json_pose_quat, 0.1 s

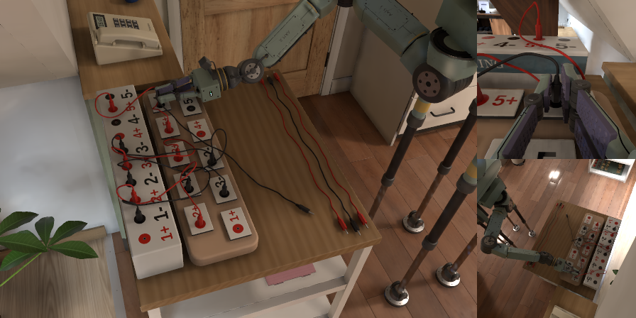R 912 -223 77, 99 2 -12, 3 -100 2, 11. Base. Camera 1041 749 920, -23 -62 -75, -95 30 4
{"arm": {"position": [0.912, -0.223, 0.077], "rotation": [0.000, 0.748, 0.018, 0.663], "gripper": 0.011}, "base": [0.000, 0.000, 0.000]}

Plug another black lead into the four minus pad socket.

{"arm": {"position": [0.911, -0.224, 0.081], "rotation": [0.004, 0.742, 0.018, 0.671], "gripper": 0.000}}
